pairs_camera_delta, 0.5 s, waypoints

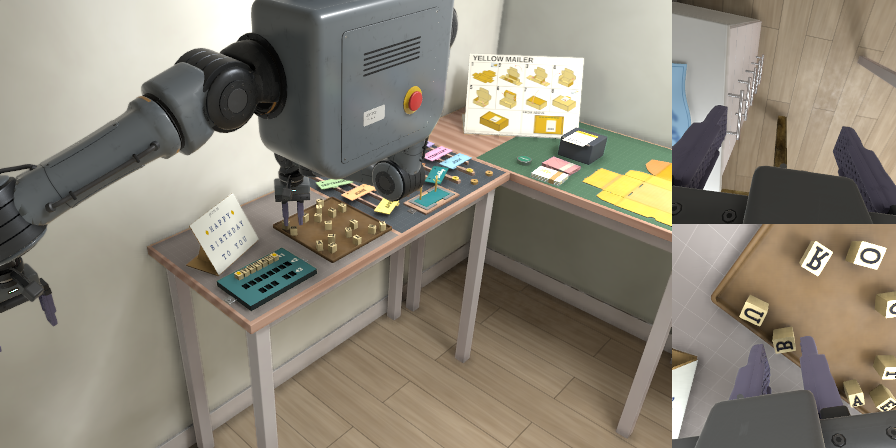R -120 -12 1766, 0 85 53, 99 -6 10, 29. L -586 199 1178, 0 85 53, 71 -37 60, 94. Base. Camera 977, 0 -85 -53

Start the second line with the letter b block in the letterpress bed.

R: position x=+0 y=+16 z=+9 rotation rx=+0.0 ry=-0.1 rz=+0.0 | L: position x=+0 y=+0 z=+0 | base forward=+0 left=+0 turn_left=+0.0
